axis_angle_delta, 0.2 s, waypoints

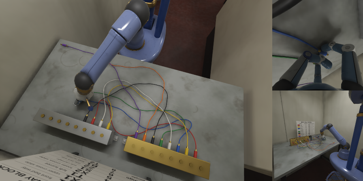R 588 -137 -2, 10 -36 -93, 23 -90 37, 29, tips 0 28 101, 18 10 132, -16 10 132. Base. Camera 701 199 676, -34 -9 -94, -30 96 2

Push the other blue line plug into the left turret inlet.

position: 0.0 0.0 0.0; rotation: 0.38 -0.75 -0.54 0.1; gripper: 2.9; thumb: 0.0 0.0 -0.2; index: 0.1 0.0 -0.1; middle: -0.1 0.0 0.0
